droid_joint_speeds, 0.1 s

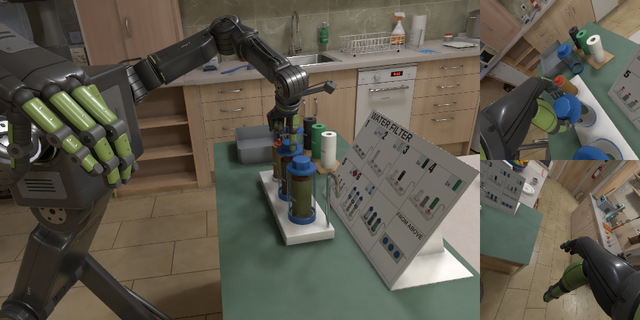R joints 38 111 6 117 112 -87 27, 310 -384 462, 0 0 -100, 100 0 0, 96, tips 15 -12 123, 21 106 124, 4 106 125, -13 107 122, -28 104 102. L joints 114 32 -124 92 97 -104 160, 474 271 210, 0 0 -100, 31 -95 1, 56, tips 15 -11 124, 24 -82 126, 6 -81 125, -10 -43 57, -22 -42 51. Torso joints 442. Base. Camera 543 -652 595, -21 88 -42, 98 19 -9

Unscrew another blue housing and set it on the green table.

[-0.02, 0.01, 0.01, 0.00, 0.00, 0.01, 0.00, 0.00, 0.000, 0.000, 0.000, 0.000, 0.000, 0.000, 0.000, 0.000, 0.000, 0.000, 0.000, 0.000, 0.000, 0.000, 0.000, 0.25, 0.41, -0.11, 0.89, -0.95, 0.58, -1.25, 0.38, 0.000, 0.000, 0.000, 0.000, 0.000, 0.000, 0.000, 0.000, 0.000, 0.000, 0.002, 0.012, 0.000, 0.006, 0.012, -0.001, 0.000, 0.000, 0.00]
